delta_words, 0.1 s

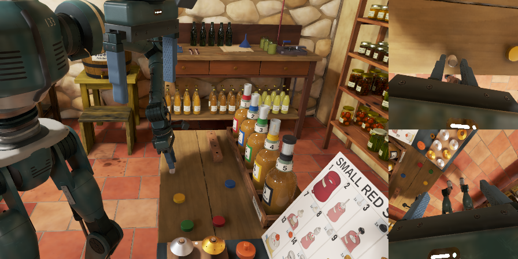R -70 147 447, 0 100 0, -51 0 -86, 110. L -66 611 929, 26 97 -2, -9 0 -100, 32. Base. Camera 655, 1 45 89, 100 -3 0

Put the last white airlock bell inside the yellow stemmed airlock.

L right 0 close 11 B500500500
